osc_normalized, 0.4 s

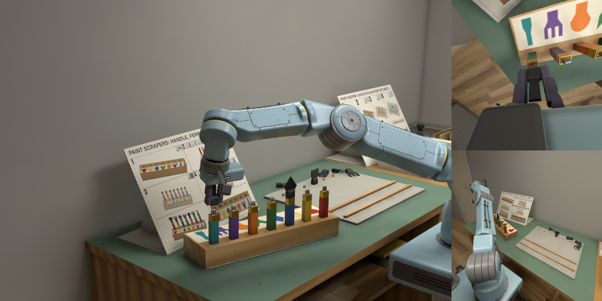R 484 573 1024, 24 -7 -97, -28 -96 0, 21. Base. Camera -519 1579 1526, 66 -70 -26, -73 -69 0

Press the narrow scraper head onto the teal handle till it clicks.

[-0.006, 0.002, -0.009, 0.000, 0.000, 0.000, 0.99, 0.000, 0.000, 0.000]
